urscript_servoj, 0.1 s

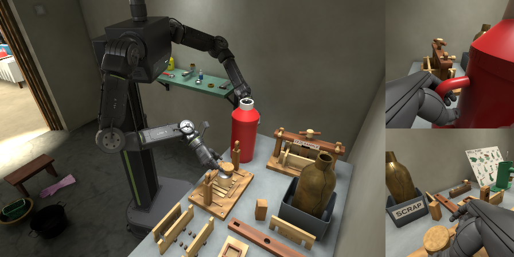R joints -6 40 -37 115 -31 -72 147, 448 -259 138, 71 21 -67, 29 -96 0, 41, tips 12 2 104, 12 75 105, 5 36 63, -9 33 56, -18 33 50. L joints 66 35 -111 77 21 9 111, 539 45 142, -18 -72 -67, -97 25 -1, 12, tips 13 -27 104, 18 -51 106, 3 -52 105, -10 -52 102, -24 -54 92. Torso joints 870. Base. Camera 546 -929 769, -25 79 -56, 96 27 -5
servoj([-0.1052, 0.7025, -0.6414, 2.0073, -0.5432, -1.2530, 2.5680]) # right
rq_move(125) # right
set_thumb([0.012, 0.002, 0.104]) # right
set_index([0.012, 0.075, 0.105]) # right
set_middle([0.005, 0.036, 0.063]) # right
set_ring([-0.009, 0.033, 0.056]) # right
set_little([-0.018, 0.033, 0.050]) # right
servoj([1.1546, 0.6058, -1.9344, 1.3397, 0.3622, 0.1485, 1.9438]) # left
rq_move(217) # left
set_thumb([0.013, -0.027, 0.104]) # left
set_index([0.018, -0.051, 0.106]) # left
set_middle([0.003, -0.052, 0.105]) # left
set_ring([-0.010, -0.052, 0.102]) # left
set_little([-0.024, -0.054, 0.092]) # left
set_torso([0.870])
set_base([0.000, 0.000, 0.0000])

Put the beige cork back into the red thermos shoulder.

servoj([-0.0885, 0.6167, -0.5992, 1.9100, -0.5634, -1.1768, 2.5187]) # right
rq_move(148) # right
set_thumb([0.012, 0.007, 0.104]) # right
set_index([0.012, 0.070, 0.105]) # right
set_middle([0.005, 0.037, 0.063]) # right
set_ring([-0.009, 0.033, 0.057]) # right
servoj([1.1551, 0.6064, -1.9345, 1.3407, 0.3623, 0.1483, 1.9440]) # left
set_middle([0.003, -0.053, 0.105]) # left
set_base([0.000, 0.000, 0.0002])
